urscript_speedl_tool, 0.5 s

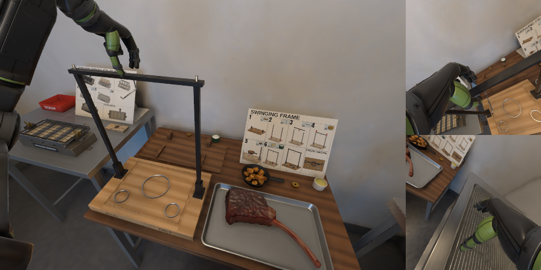R 600 410 -88, 0 100 0, 36 0 93, 96, tips 15 -12 123, 21 106 124, 4 106 125, -13 107 122, -28 104 102. L -211 138 497, 4 100 6, -23 7 -97, 45, tips 15 -17 124, 24 -77 126, 6 -77 125, -10 -41 66, -21 -39 60. Base. Head 16 37. Camera 1441, 0 60 80, 100 0 0

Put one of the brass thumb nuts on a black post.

speedl(in_tool([-0.001, 0.000, 0.000, 0.00, 0.00, 0.00]), a=5) # right
rq_move(0) # right
set_thumb([0.000, 0.000, 0.000]) # right
set_index([0.000, 0.000, 0.000]) # right
set_middle([0.000, 0.000, 0.000]) # right
set_ring([0.000, 0.000, 0.000]) # right
set_little([0.000, 0.000, 0.000]) # right
speedl(in_tool([0.002, -0.002, -0.024, 0.00, 0.00, 0.00]), a=5) # left
rq_move(138) # left
set_thumb([0.000, 0.000, 0.000]) # left
set_index([0.000, 0.000, 0.000]) # left
set_middle([0.000, 0.000, 0.000]) # left
set_ring([0.000, 0.000, 0.000]) # left
set_little([0.000, 0.000, 0.000]) # left
set_base([0.000, 0.000, 0.000])
set_head([0.00, 0.00])
